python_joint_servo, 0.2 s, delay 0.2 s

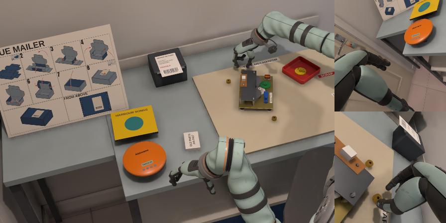R joints 13 51 6 65 91 -69 -22, 461 -546 45, 0 1 -100, 96 27 0, 12, tips 13 22 104, 13 57 105, 5 36 62. L joints 18 -6 -19 131 43 -146 73, 392 102 194, 0 0 -100, -100 0 0, 81, tips 13 10 103, 18 -89 104, 3 -89 105. Torso joints 329. Base. Camera 83 775 1222, 33 -62 -71, -92 -39 -8
right.servo_j([0.233, 0.886, 0.108, 1.141, 1.580, -1.205, -0.383])
right.gripper.move(0.012)
right.move_thumb(0.013, 0.022, 0.104)
right.move_index(0.013, 0.057, 0.105)
right.move_middle(0.005, 0.036, 0.062)
left.servo_j([0.322, -0.102, -0.330, 2.289, 0.744, -2.549, 1.275])
left.gripper.move(0.081)
left.move_thumb(0.013, 0.010, 0.103)
left.move_index(0.018, -0.089, 0.104)
left.move_middle(0.003, -0.089, 0.105)
torso.move(0.329)
base.move(0.000, 0.000, 0.000)

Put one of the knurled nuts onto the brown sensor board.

right.servo_j([0.230, 0.880, 0.107, 1.138, 1.570, -1.194, -0.391])
right.move_thumb(0.013, 0.023, 0.104)
left.servo_j([0.322, -0.102, -0.330, 2.288, 0.744, -2.549, 1.276])
